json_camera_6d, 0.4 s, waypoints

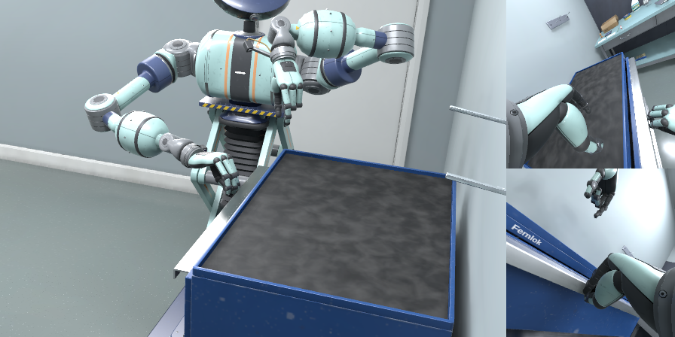R -47 54 1608, 49 86 -16, 56 -45 -69, 0, tips 13 39 124, 21 48 124, 4 49 125, -12 51 122. L 74 -130 1580, -3 95 31, -27 -30 91, 37, tips 15 -11 124, 15 -83 125, 6 -44 74, -10 -40 66. Camera 779, 6 -92 -38
{"right": {"position": [-0.047, 0.054, 1.608], "rotation": [0.668, -0.247, 0.702, 0.564, -0.448, -0.694], "gripper": 0.000, "thumb": [0.013, 0.039, 0.124], "index": [0.021, 0.048, 0.124], "middle": [0.004, 0.049, 0.125], "ring": [-0.012, 0.051, 0.122]}, "left": {"position": [0.074, -0.130, 1.580], "rotation": [-0.963, 0.060, -0.263, -0.269, -0.303, 0.914], "gripper": 0.037, "thumb": [0.015, -0.011, 0.124], "index": [0.015, -0.083, 0.125], "middle": [0.006, -0.044, 0.074], "ring": [-0.010, -0.040, 0.066]}}

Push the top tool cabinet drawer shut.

{"right": {"position": [-0.035, 0.057, 1.606], "rotation": [0.667, -0.247, 0.703, 0.565, -0.448, -0.693], "gripper": 0.000, "thumb": [0.014, 0.043, 0.123], "index": [0.021, 0.050, 0.125], "middle": [0.004, 0.050, 0.124], "ring": [-0.012, 0.052, 0.122]}, "left": {"position": [0.075, -0.130, 1.580], "rotation": [-0.963, 0.059, -0.263, -0.269, -0.303, 0.914], "gripper": 0.037, "thumb": [0.015, -0.011, 0.124], "index": [0.015, -0.082, 0.125], "middle": [0.006, -0.044, 0.073], "ring": [-0.010, -0.040, 0.066]}}
